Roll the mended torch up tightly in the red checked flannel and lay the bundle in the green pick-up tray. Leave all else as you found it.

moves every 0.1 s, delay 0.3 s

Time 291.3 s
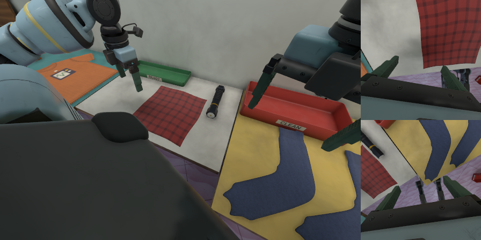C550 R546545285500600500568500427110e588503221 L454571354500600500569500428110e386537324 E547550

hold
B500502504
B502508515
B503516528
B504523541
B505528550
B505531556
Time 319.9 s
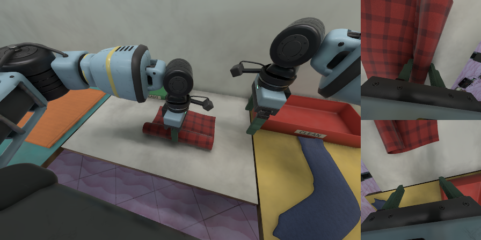C549 R554577316500600500528500596090e607527260 L498597317495599486472485405040e422536314 E517549

L500501501491500503514
L500498501503500500500
L500496501515500496500
L500495501526499492500
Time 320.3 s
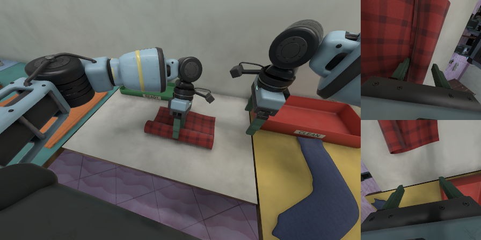C549 R554578316500600500528500596090e607527260 L498597318487588454475452416062e433542316 E517549

L499495501533500490500e470479497
L499498501538500489500e471479495
L500502502540500488497
L501504501537501489500e486490497
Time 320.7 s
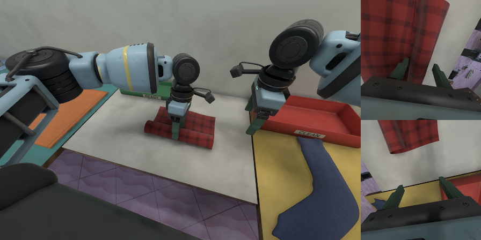C549 R554578316500600500528500596090e607527260 L498596319494598479473479406062e428538315 E517549

L500508499531501491500e497496499
L501505500521500493460
L501502500509500496460
L500501500502500499460
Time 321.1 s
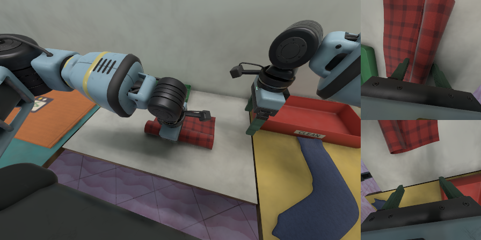C549 R554578316500600500528500596090e607528260 L498596319508595530473531409059e418532314 E517549

L500500501500500500490
L500500502495500502490
L500499503485500505490
L501499505475500508500
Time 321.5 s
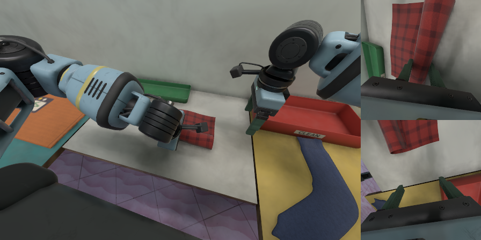C549 R554578316500600500528500596090e607528260 L498598319514587548476550417040e418533314 E517549

L501499506468499510500
L502499506465499511500
L503499506465500510500
L503499505467500509500
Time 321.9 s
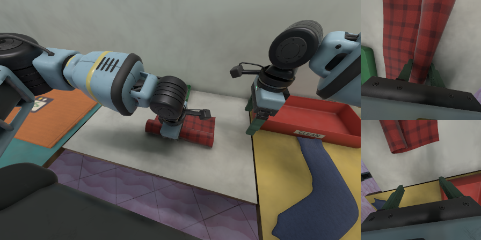C549 R554578316500600500528500596090e607528260 L499597321508596528473529408040e419532314 E517549

L502499504471500508500e533512503
L502500504477500507518
L501499503485500504500
L500499502495500501513
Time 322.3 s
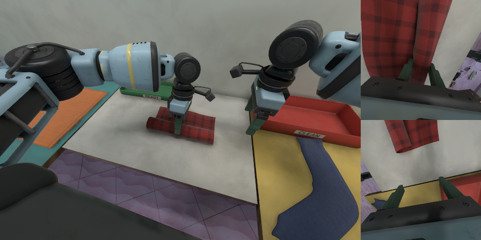C549 R554578316500600500528500596090e607528260 L499597323493597476473475407040e429536315 E517549

L499498501507500498500
L500496500518500495500
L500495500527500492500
L499496501534499491500e466476496
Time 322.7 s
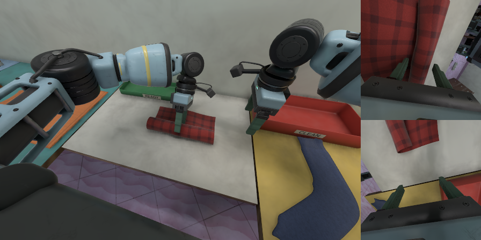C549 R554577316500600500528500596090e607527260 L500597324487588455475453416062e438539316 E517549

L499500502538500489500
L500503501539501488491e476483494
L500505500535501489500
L501506500530500491460
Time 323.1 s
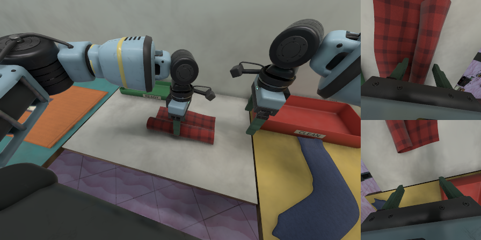C549 R554578316500600500528500596090e607528260 L500595325498600498472497404062e426532315 E517549

L501505500519500494460e501500500
L501503499507500497490
L500503500501500500490
L500503500499500501490
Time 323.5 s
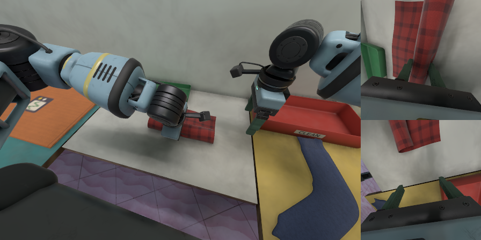C549 R554578316500600500528500596090e607528260 L500597325512590542475544414041e419528313 E517549

L500503501499500501490
hold
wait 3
L500503502489500504500
L500502504478500507500
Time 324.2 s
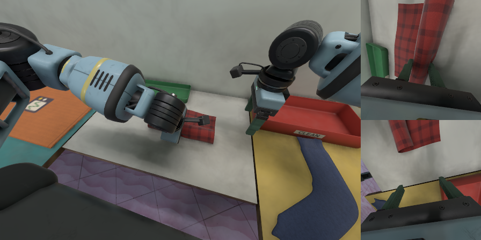C549 R554578316500600500528500596090e607528260 L500597325514586549476551417040e420528313 E517549

L501501507470500509500e508506502
L502501507464500511500e519514505
L502502506464499511500e528516506
L502503505466500510500e532517505
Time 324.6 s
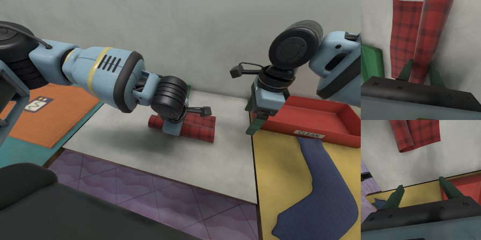C549 R554578316500600500528500596090e607528260 L500597326508595530473531409040e420527314 E517549

L503503505468500509500e537517503
L502503505472500508500
L502503503479500506518
L502502501487500503500
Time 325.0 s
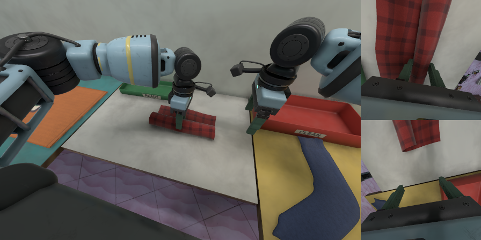C549 R554577316500600500528500596090e607527260 L501595328495599485472484405040e430532315 E517549

L501500500497500500521
L500496500509500496500
L500495500520500494500
L500496501527500492500e466478499
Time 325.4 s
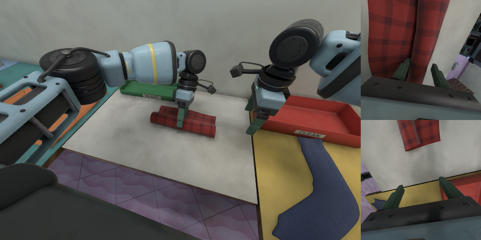C549 R554578316500600500528500596090e607527260 L501597329486588454476452416062e443539315 E517549

L500496501532500490500e465477497
L500499501535501489500e466480495
L500502500537501489491
L500505499534500490500e485489496
